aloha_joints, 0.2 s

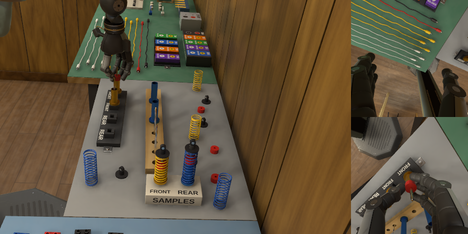R joints 98 19 -107 121 -72 -3 158, 399 -44 912, 3 3 -100, 85 53 4, 18, tips 0 -16 145, 23 9 145, 0 20 147, -23 9 145. L joints 140 49 -130 122 -74 26 -114, 445 276 1079, 0 0 -100, 0 -100 0, 126, tips 0 76 145, 23 -74 147, 0 -74 147, -23 -74 147. Torso joints 749. Base. Camera 153 -1054 1451, 35 76 -55, 93 -37 8
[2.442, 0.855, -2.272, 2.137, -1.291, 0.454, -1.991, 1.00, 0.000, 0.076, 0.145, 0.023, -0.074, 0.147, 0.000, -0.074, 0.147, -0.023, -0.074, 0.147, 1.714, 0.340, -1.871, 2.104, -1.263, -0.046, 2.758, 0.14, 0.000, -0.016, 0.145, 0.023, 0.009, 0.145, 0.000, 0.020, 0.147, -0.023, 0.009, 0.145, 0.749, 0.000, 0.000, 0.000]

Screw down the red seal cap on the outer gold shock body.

[2.442, 0.854, -2.272, 2.136, -1.291, 0.454, -1.991, 1.00, 0.000, 0.076, 0.145, 0.023, -0.074, 0.147, 0.000, -0.074, 0.147, -0.023, -0.074, 0.147, 1.713, 0.340, -1.873, 2.101, -1.261, -0.047, 2.748, 0.16, 0.000, -0.017, 0.145, 0.023, 0.010, 0.145, 0.000, 0.020, 0.147, -0.023, 0.010, 0.145, 0.749, 0.000, 0.000, 0.000]
